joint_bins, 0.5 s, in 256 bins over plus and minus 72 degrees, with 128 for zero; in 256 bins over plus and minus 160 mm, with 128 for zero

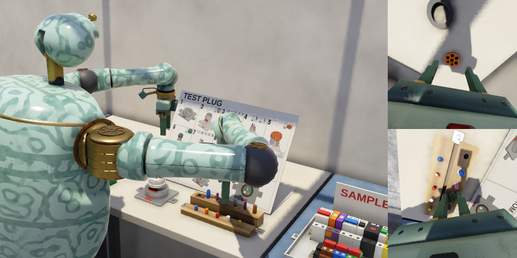R joints 99 55 -96 115 -125 101 -106, 454 -246 60, 0 0 -100, 72 70 0, 22. L joints 94 26 -82 57 119 -112 14, 638 236 76, 0 1 -100, 80 61 1, 65. Torso joints 278. Base. Camera -456 -1060 748, 64 67 -37, 73 -69 2

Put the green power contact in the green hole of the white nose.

128 128 128 128 128 128 128 19 128 128 128 128 128 128 128 150 128 128 128 128
